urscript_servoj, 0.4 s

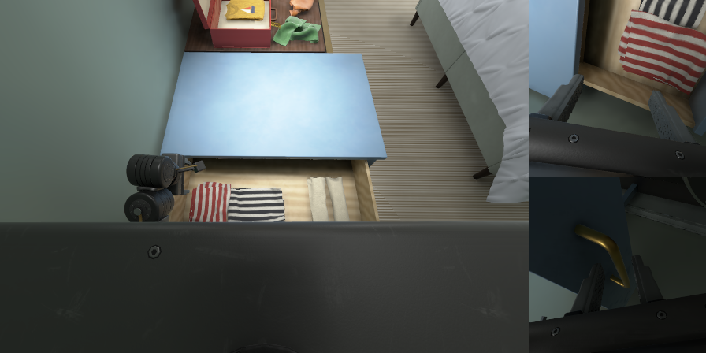R joints 2 31 -108 93 51 -17 -35, 155 -74 726, 53 57 -63, -77 1 -64, 35. L joints -10 3 -5 131 1 -101 94, 387 249 920, 35 0 -94, -94 1 -35, 80. Torso joints 875. Base. Head 0 66. Camera 109 0 1547, 41 0 -91, 0 -100 0
servoj([0.0322, 0.5400, -1.8899, 1.6155, 0.8831, -0.2895, -0.6099]) # right
rq_move(175) # right
servoj([-0.1743, 0.0568, -0.0847, 2.2891, 0.0248, -1.7587, 1.6387]) # left
rq_move(69) # left
set_torso([0.875])
set_base([0.000, 0.000, 0.0000])
set_head([-0.0016, 1.1529])

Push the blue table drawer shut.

servoj([0.0626, 0.4780, -1.8875, 1.5164, 0.8445, -0.2936, -0.5411]) # right
servoj([-0.1751, 0.0569, -0.0847, 2.2883, 0.0249, -1.7570, 1.6386]) # left
set_base([0.000, 0.000, -0.0002])
